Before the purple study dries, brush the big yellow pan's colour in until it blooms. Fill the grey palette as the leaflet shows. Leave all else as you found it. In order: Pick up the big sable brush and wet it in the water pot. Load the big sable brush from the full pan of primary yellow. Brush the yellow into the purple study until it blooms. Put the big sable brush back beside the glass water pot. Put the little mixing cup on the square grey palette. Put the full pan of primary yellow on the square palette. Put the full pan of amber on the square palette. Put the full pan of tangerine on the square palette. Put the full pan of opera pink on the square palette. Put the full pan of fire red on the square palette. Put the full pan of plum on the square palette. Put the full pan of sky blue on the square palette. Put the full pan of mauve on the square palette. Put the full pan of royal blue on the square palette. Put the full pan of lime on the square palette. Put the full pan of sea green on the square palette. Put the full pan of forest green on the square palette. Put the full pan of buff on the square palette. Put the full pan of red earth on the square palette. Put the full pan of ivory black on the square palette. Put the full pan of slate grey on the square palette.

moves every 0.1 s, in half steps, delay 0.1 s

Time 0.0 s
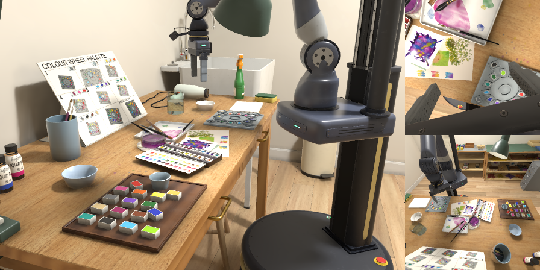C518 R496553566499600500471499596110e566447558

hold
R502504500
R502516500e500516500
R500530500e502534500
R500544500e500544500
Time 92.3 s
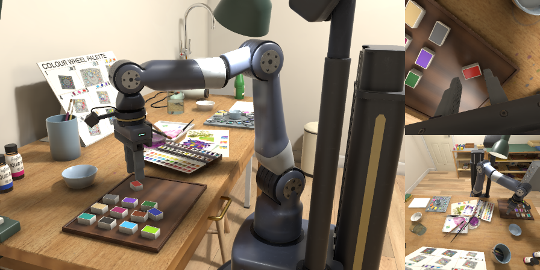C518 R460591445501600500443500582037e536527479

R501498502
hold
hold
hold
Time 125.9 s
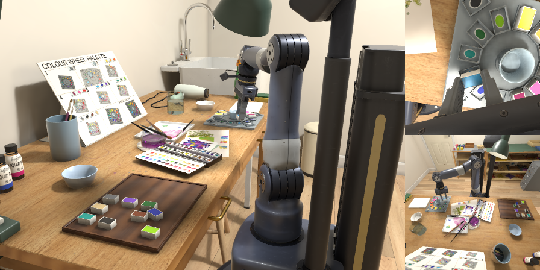C518 R536592579486599508483490598029e557524492

hold
hold
hold
R498506501
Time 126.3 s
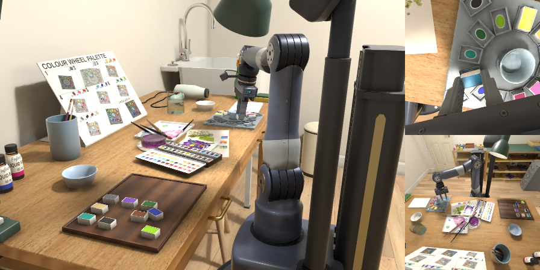C518 R536592579486599508483490598029e557524492

R498510501
R498512501
R500510500
R503506498
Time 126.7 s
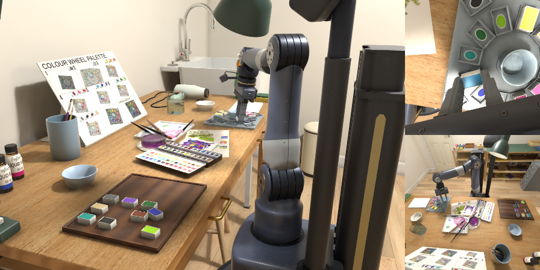C518 R536594579486599507483490598029e557524492

R507502495499500498500
R505502497496500491500
R500504500493500483500
R498506501492500481500
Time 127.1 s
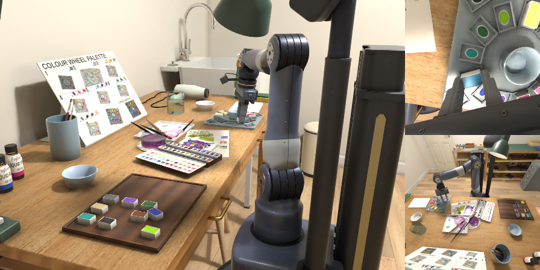C518 R537595578489599506483492598029e557524493

R498506501494500485500
R498504501
hold
hold
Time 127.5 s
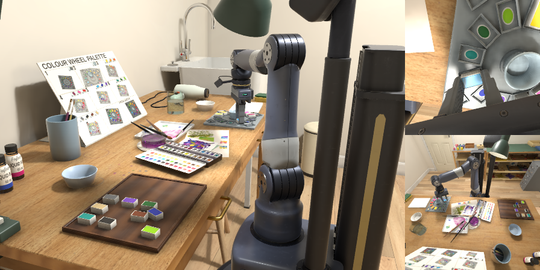C518 R536596579500600502482498598029e555524496

R500500500500500500510
R500500500500500500508
hold
hold
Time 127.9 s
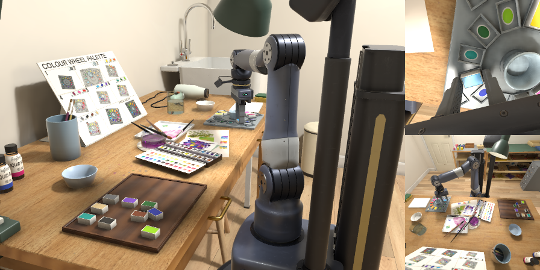C518 R536596579500600502482498598037e555524497

R499486498500498500500
R494462495500492500500
R478446479500486500500
R453446455500478500500
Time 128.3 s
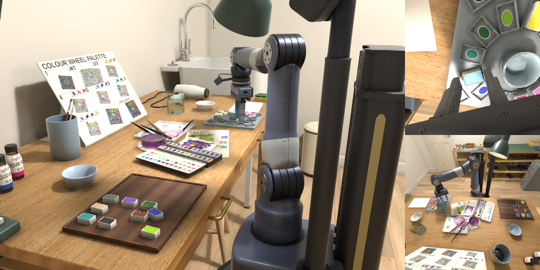C518 R536593578500600502480498598037e556524496

R435460436498478501500
R426474427497480500500
R423488425499484498500
R420494424500486500500
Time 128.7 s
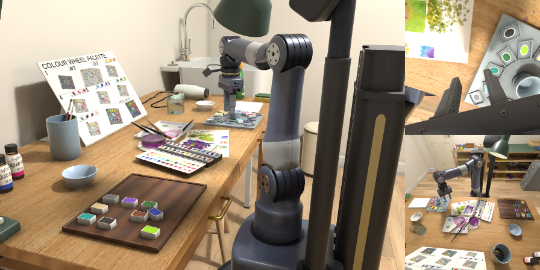C518 R523584566500600502465498594037e558524488

R423498425498486501500
R423500422498482501500
R425500418498482501500
R430500418498482501500
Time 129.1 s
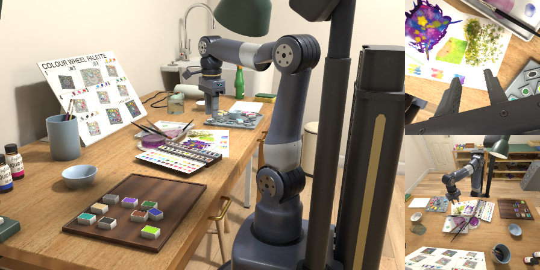C518 R506583549500600502454498589037e561524484

R432502414498482501500
R438502412498482501500
R443500408498482501500
R446500406498482501500
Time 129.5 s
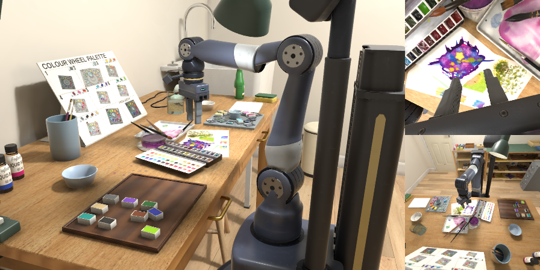C518 R491583530500600502442499582037e563524485

R449502404498482501500
R454502400497482500500
R458500400499482498500
R463500399500482500500
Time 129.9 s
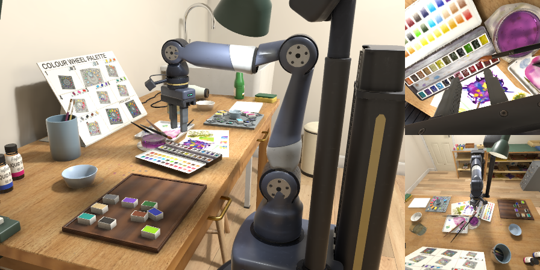C518 R481583509500600501431499573037e563524487

R466502397498482501500
R471502396498484501500
R472500395497484500500
R475500395497482500500
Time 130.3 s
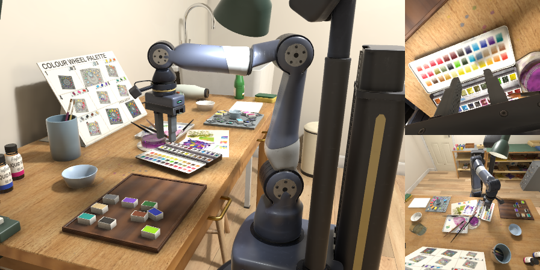C518 R473583486500600502422499563037e558524489

R475500395498482501500
R474502394498482501500
R474502394497484500500
R474502394497486500500
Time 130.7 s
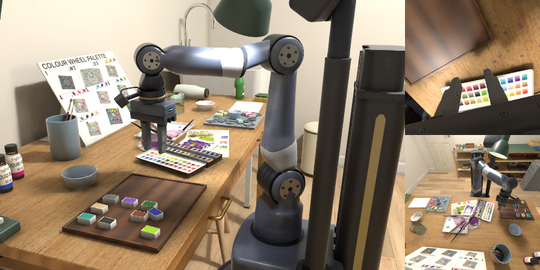C518 R468583463500600501415499552037e550524486

R474504394498486501500
R474510394498486501500
R477518401499484498500
R479526412499482498500
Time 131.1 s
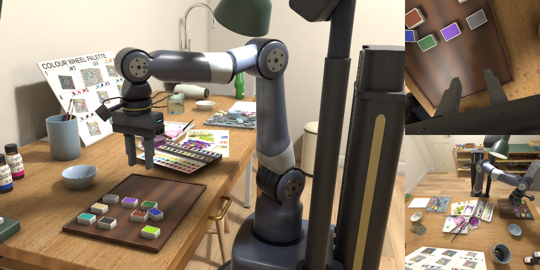C518 R463584440500600501409499542037e538526478

R483530434498482501500
R491530463498484501500
R497522485497488500500
R499510496
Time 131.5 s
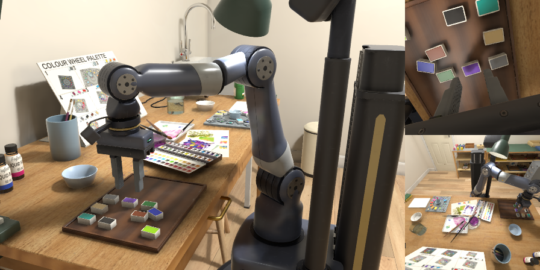C518 R460590425500600501405500530037e531530471

R500502500
hold
hold
hold
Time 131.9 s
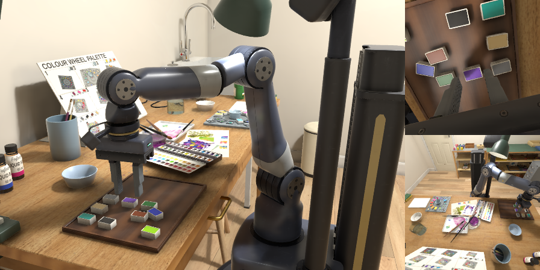C518 R460591424500600500404500528037e530530470

hold
R502498503
hold
hold
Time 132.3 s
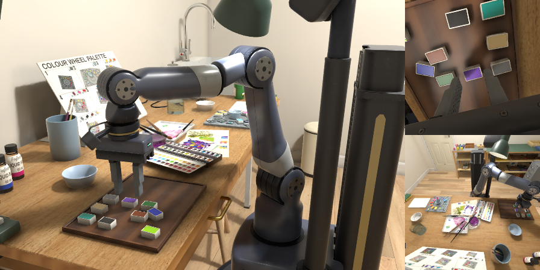C518 R460591424500600500404500528037e530530471

hold
R501512502
R500526500
R500528500
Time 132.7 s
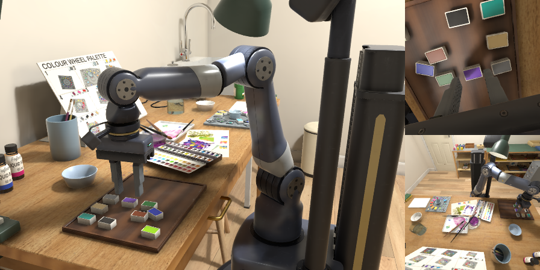C518 R460592425500600500404500528037e530530471

R501522502
R501512502
hold
hold
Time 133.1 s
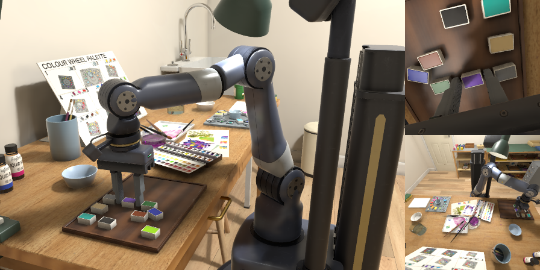C518 R460597424500600500404500528037e530530470

hold
R501500502501500502483
hold
hold
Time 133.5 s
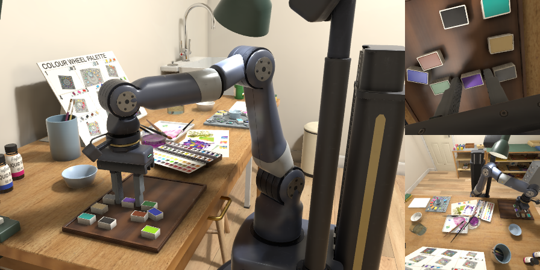C518 R459597424500600500404500528034e530530470

R501498502
R502484503
R503458508
R507442531
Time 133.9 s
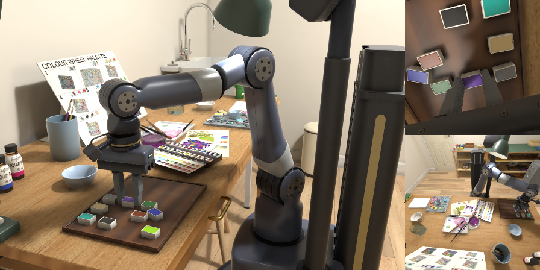C518 R460596425500600501404500528029e530530470

R516442567503502500500
R522454594
R525470605503500500500
R526484609503500500500
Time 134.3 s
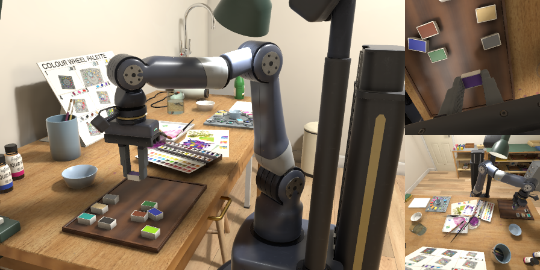C518 R462585437499600501404499529029e537527477

R526494609504502499500
R526498609
R527498611503500500500
R527498611504500502500
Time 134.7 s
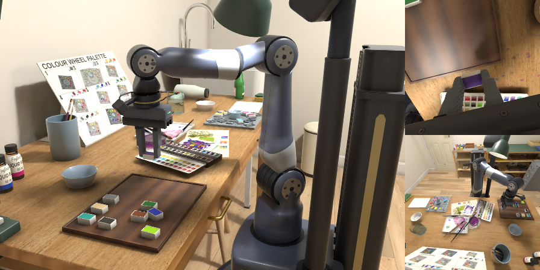C518 R467583461499600503404499529029e548524485

R527500611
R527500611504502499500
R527500611
R528500610
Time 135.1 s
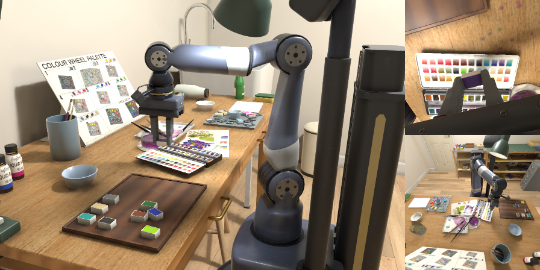C518 R473583485499600505405497530029e558524489

R532500607504500502500
R538500606
R543498606506502501500
R547498604
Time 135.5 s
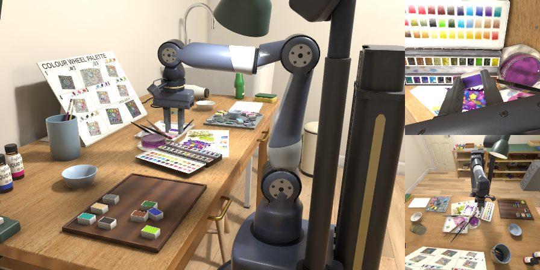C518 R480583508498600506405496530029e564524487

R550500599
R556500597503500500500
R561500597506502501500
R566500593
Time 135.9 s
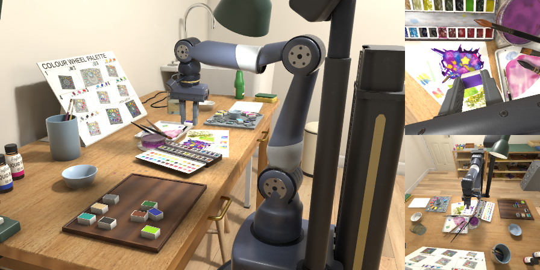C518 R491583530497600508405495531029e566524484

R568500589
R574500587503500500500
R576500583504500499500
R581500580504502499500
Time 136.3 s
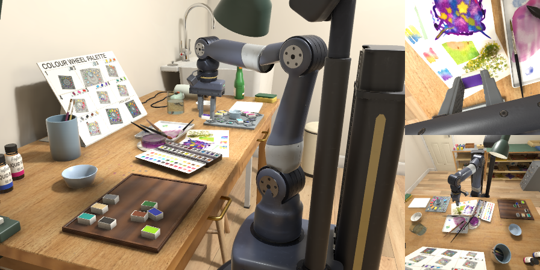C518 R506583549497599510405494531029e564524481

R581500577504502499500
R583500579
R583502579503500500500
R583504576503500500500
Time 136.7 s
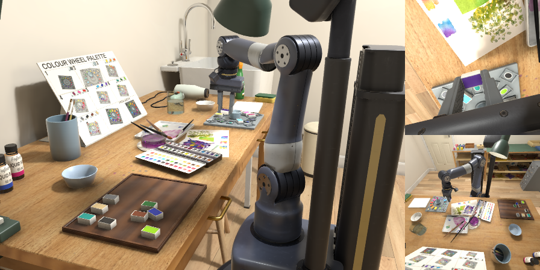C518 R523583566497599512406493532029e560524482

R583508576504500499500
R578518572504502499500
R572526567
R553532551504502499500
